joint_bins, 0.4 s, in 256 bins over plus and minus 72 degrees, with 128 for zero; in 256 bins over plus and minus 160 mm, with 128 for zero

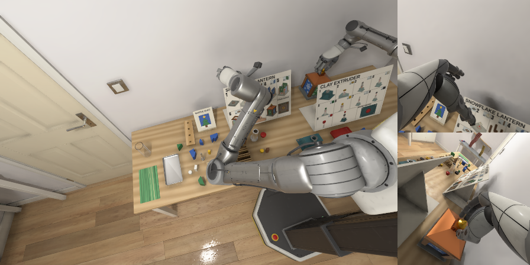R joints 44 46 -32 57 96 -81 -83, 672 -398 977, 0 1 -100, 7 100 1, 31, tips 15 27 134, 26 74 136, 7 75 135, -11 43 71. L joints 22 36 -17 138 15 -89 90, 607 223 1258, 45 -52 -72, -82 -55 -11, 104, tips 9 10 133, 25 -112 135, 7 -113 135, -11 -113 131. Torso joints 928. Base. Camera 32 500 1853, 52 -3 -86, -31 -94 -15

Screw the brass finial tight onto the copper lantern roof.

128 128 128 129 128 128 128 61 129 131 128 128 124 128 128 125 128 128 128 128 128 128 128 128 128 128 128 255 128 128 128 128 128 128 128 128 128 128 128 128 128 128 128 128
